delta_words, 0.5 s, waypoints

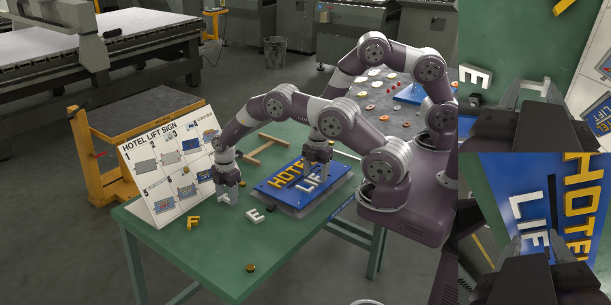R 275 808 1239, -1 100 0, -73 -1 68, 61. L -43 841 1168, 0 100 0, -71 0 71, 55. Base. Camera 871, -2 49 87, 100 4 0

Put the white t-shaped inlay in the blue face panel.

R right 69 up 26 away 83 cw 35 L right 76 up 59 away 24 tipaway 0 close 10 B500500500
